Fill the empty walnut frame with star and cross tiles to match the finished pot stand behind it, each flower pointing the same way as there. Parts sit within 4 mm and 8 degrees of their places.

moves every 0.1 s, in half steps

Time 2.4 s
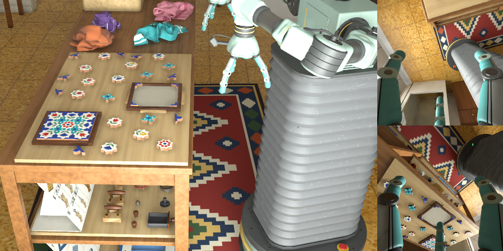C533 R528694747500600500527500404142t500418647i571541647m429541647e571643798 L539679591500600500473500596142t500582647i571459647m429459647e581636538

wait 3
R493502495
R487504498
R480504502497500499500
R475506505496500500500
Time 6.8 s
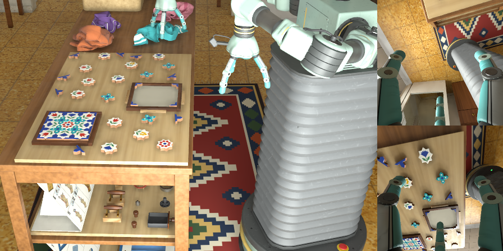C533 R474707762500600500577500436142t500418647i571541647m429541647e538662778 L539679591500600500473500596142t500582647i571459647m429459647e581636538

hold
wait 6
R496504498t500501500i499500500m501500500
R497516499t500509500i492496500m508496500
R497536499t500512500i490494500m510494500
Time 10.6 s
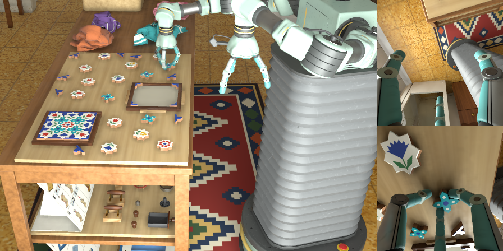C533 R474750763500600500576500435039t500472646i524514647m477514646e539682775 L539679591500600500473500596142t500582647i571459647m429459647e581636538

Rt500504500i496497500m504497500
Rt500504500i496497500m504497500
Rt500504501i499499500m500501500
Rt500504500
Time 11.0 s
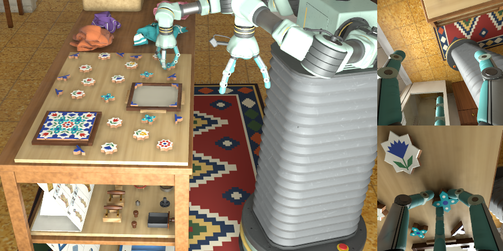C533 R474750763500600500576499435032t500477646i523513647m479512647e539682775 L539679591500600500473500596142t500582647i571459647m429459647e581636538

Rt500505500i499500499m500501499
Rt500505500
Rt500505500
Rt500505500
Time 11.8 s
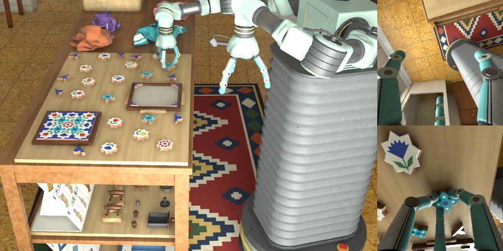C533 R474750763500600500576500435025t500490647i523513647m478513646e539682775 L539680591500600500473500596142t500582647i571459647m429459647e581636538

Rt500505500
Rt500501499i497498499m502499499
Rt500504497i493495497m507496497
Rt500507496i489493496m511493496
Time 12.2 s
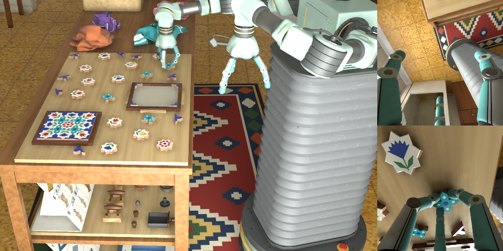C533 R473750763500600500576500435023t500492646i522513646m478513646e539682775 L539680591500600500473500596142t500582647i571459647m429459647e581636538

Ri491494496m510494496
R497492499
R497472499i491496496
R496458493
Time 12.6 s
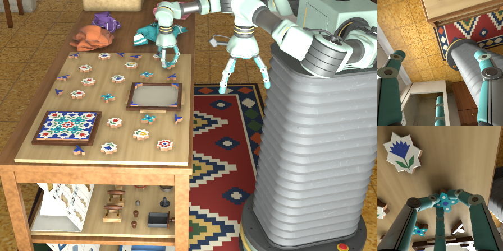C533 R474748763500600500576500435021t500492646i521512646m479512646e539682775 L539680591500600500473500596142t500582647i571459647m429459647e581636538

R496456481
R494462453
R494468418502502499500
R491474380500504500500
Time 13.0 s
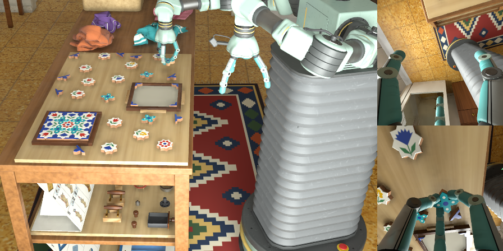C533 R473741755500600500575500434021t500493646i521512646m479512646e538679775 L539679591500600500473500596142t500582647i571459647m429459647e581636538

R490482354500506500500
R489490340500506500500
R490496333500506500500
R491502335
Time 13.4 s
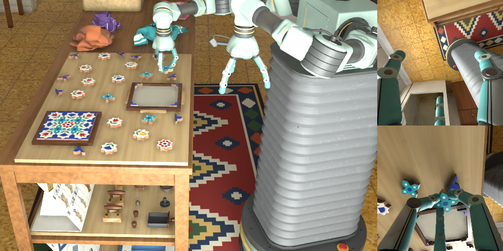C533 R472739730500600500573500432021t500493646i521512646m479512646e531680766 L539680591500600500473500596142t500582647i571459647m429459647e581636538

R490506342499504498500
R491514360500504500500
R492520382500504500500
R493524412500504500500
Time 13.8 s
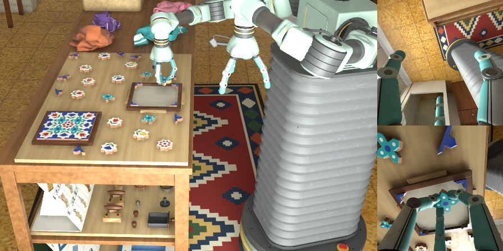C533 R472741707500600500571500430021t500493646i521512646m479512646e524683752 L539680590500600500473500596142t500582647i571459647m429459647e581636538

R494526441
R496522468
R496516484
R497508495
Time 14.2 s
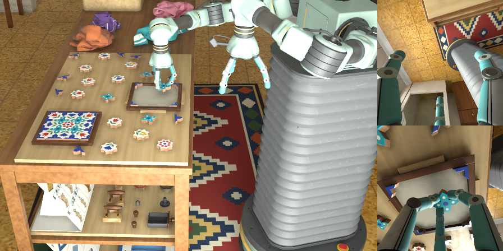C533 R472744702500600500571500429021t500493646i521512646m479512646e522686746 L539680590500600500473500596142t500582647i571459647m429459647e581636538

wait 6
R496504500
hold
hold
R496504498
hold
hold
hold
hold
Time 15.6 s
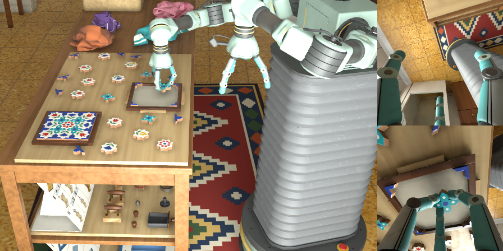C533 R472744702500600500571500429021t500493646i521512646m479512646e522686746 L539680590500600500473500596142t500582647i571459647m429459647e581636538

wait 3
R494504501
R493506504
R493510504
R495514503
R496520500
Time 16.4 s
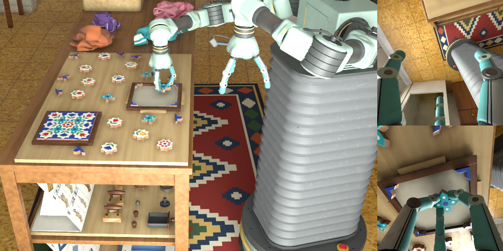C533 R471745702500600500571500429021t500493646i521512646m479512646e522686746 L539680590500600500473500596142t500582647i571459647m429459647e581636538

R497524499
R496524498
R496520498
hold
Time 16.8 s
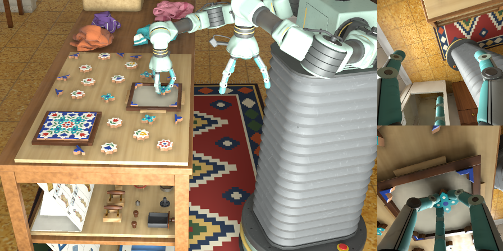C533 R471748702500600500571500429021t500493646i521512646m479512646e522688746 L539680590500600500473500596142t500582647i571459647m429459647e581636538

hold
hold
hold
Rt500503498i496498498m505497498
Rt500501500i499500500m501500500
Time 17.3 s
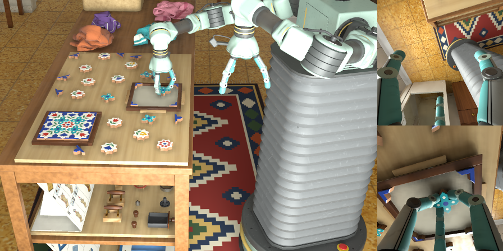C533 R471748702500600500571500430022t500492646i521513646m479512646e522688746 L539680590500600500473500596142t500582647i571459647m429459647e581636538

Rt500498500i501501500m499501500
Rt500497500i502501500m498501500
Rt500496500i503502500m497502500
Rt500488500i507504500m493504500
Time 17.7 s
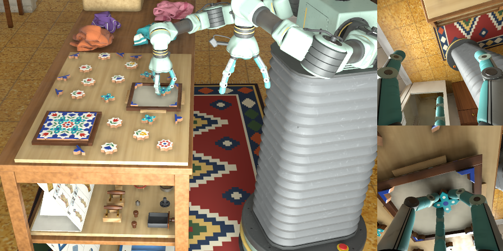C533 R471748702500600500571500430029t500488646i524514646m476514646e522688746 L539680590500600500473500596142t500582647i571459647m429459647e581636538

Rt500478500i512507500m488507500
Ri508504500m491505500
Ri503501500m497502500
Ri498498500m502499500
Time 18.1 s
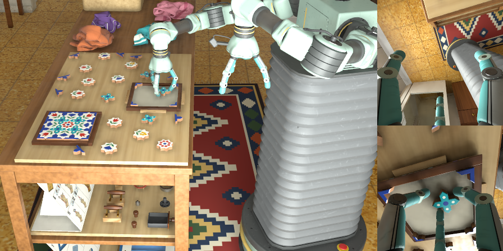C533 R471748702500600500571500429056t500468646i532519646m467519646e522688746 L539680590500600500473500596142t500582647i571459647m429459647e581636538

R497492499i496498500m504497500
R497474499
R500462507
R502464520500498500500
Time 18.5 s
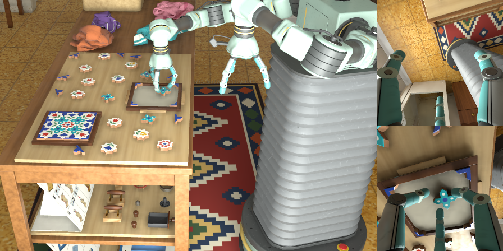C533 R471745702500600500571500430051t500467646i529517646m471517646e522686747 L539680590500600500473500596142t500582647i571459647m429459647e581636538

R512476546500494500500m501500500
R522486579500490500500
R532494608500486500500
R538502623500484500500
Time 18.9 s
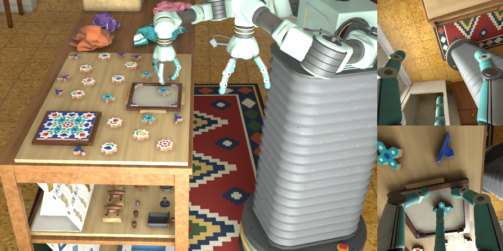C533 R475741715500600500575500434050t500467646i529517646m471517646e526683757 L539680590500600500473500596142t500582647i571459647m429459647e581636538

R537510622500484500500
R533516606499486498500
R525520580501488497500
R515520551
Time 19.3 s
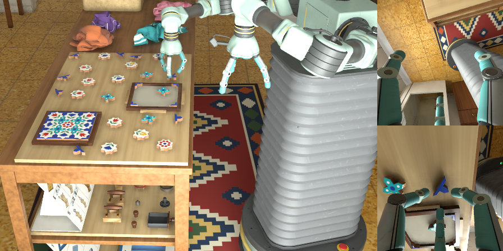C533 R481743732500600500580500440050t500467646i529517646m471517646e535682771 L539679591500600500473500596142t500582647i571459647m429459647e581636538

R507518528502496499500
R502512512500498500500
hold
hold
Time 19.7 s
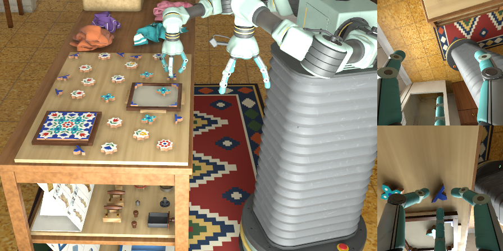C533 R482745735500600500581500441050t500467646i529517646m471517646e537682773 L539680591500600500473500596142t500582647i571459647m429459647e581636538

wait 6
R495516496t500503500i498499500m502499500
R493528495500502500500t500504500i496498500m504498500
R493532495t500504500
R494524497t500504500i496498500m504498500
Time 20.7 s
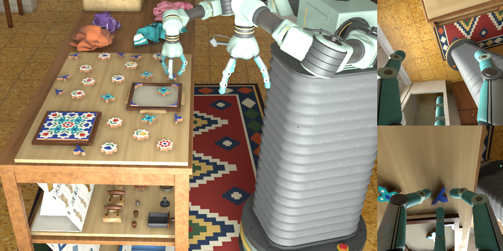C533 R481747735500600500580500441044t500470646i526516646m474515646e537684772 L539679591500600500473500596142t500582647i571459647m429459647e581636538

R496514498t500504500i497498500m504498500
Rt500504500i497498500m504498500
Rt500504500i497498500m504498500
Rt500504500i497498500m504498500
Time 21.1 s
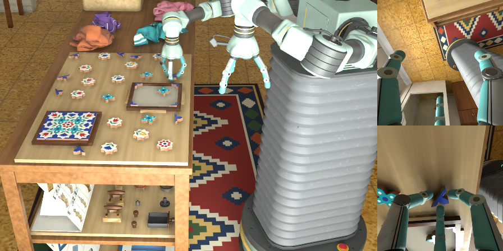C533 R481749735500600500580500440034t500476646i522513646m479513646e537684772 L539680591500600500473500596142t500582647i571459647m429459647e581636538

Rt500504500i496498500m504498500
Rt500504500i496498500m504497500
Rt500504500i496498500m504497500
Rt500504500i496498500m504497500
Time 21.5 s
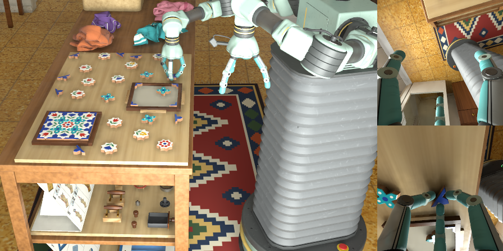C533 R481749735500600500580500440023t500481646i518511646m483510646e537684772 L539680591500600500473500596142t500582647i571459647m429459647e581636538

Rt500504500i496498500m504498500
Rt500504500i496497500m504498500
Rt500504500i501500500m500501500
Rt500504501i501500500m499500500
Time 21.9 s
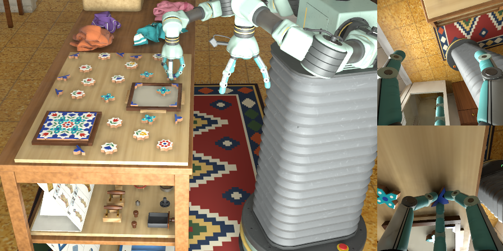C533 R481749735500600500580500440017t500486647i517509647m485509647e537684772 L539680591500600500473500596142t500582647i571459647m429459647e581636538

Rt500502499i495497498m505497498
Rt500504497i491495496m510494495
Rt500507495i487493494m514492493
Rm512493494
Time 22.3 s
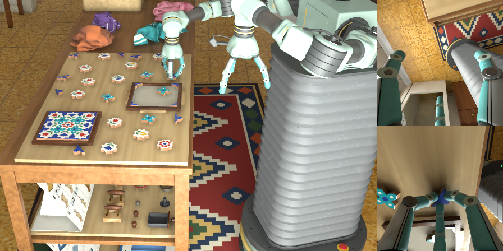C533 R481749735500600500580500440014t500487646i515508646m487507646e537684772 L539680591500600500473500596142t500582647i571459647m429459647e581636538

R497492499i489495495m512494494
R497472499
R495458496500504500500
R493456488500512500500
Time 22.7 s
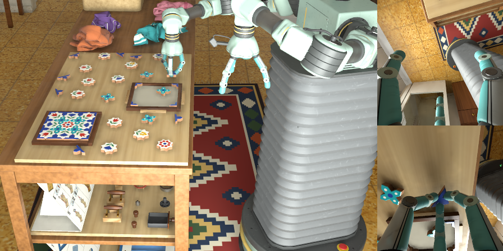C533 R481746735500600500580500440014t500487646i515508646m487507646e537683772 L539680591500600500473500596142t500582647i571459647m429459647e581636538

R487464469500534500500
R478472446500564500500
R470480423500590500500
R464492410502606499500
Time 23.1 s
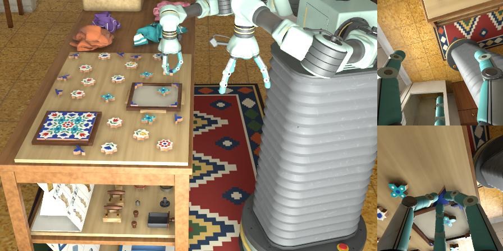C533 R478740726500600500554500416014t500487646i515508646m487507646e533682768 L539679591500600500473500596142t500582647i571459647m429459647e581636538

R465506411501602497500
R470516423500590500500e471514450
R476524442500568500500e484508468
R484526463500546500500e492500486
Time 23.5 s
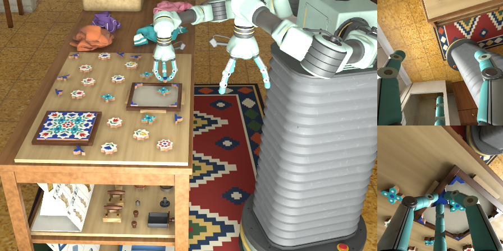C533 R474742714500600500508500400013t500487646i515508646m487507646e527685757 L539680590500600500473500596142t500582647i571459647m429459647e581636538

R491522480500526500500
R495516491
Ri488496495
R496506498
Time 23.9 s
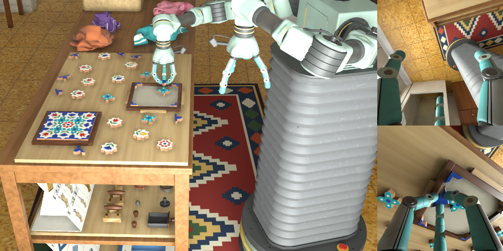C533 R474744712500600500500500400013t500487646i515508646m487507646e526686755 L539680590500600500473500596142t500582647i571459647m429459647e581636538

hold
hold
Rt500497499
Ri493497497m507497497
Rt500497499i493498497
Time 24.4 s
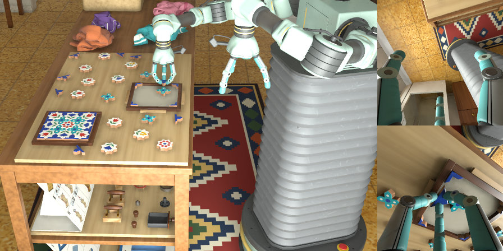C533 R473744712500600500500500400014t500485645i514507646m486506646e526686755 L539680590500600500473500596142t500582647i571459647m429459647e581636538

Rt500496499
hold
Rt500496500
Rt500494501i494500498m506500498
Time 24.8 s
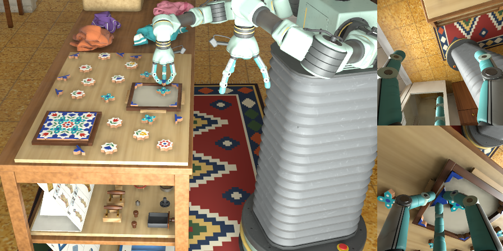C533 R473744712500600500500500400018t500480644i515507646m486505646e526686755 L539680590500600500473500596142t500582647i571459647m429459647e581636538

hold
hold
hold
Rt500493501
hold
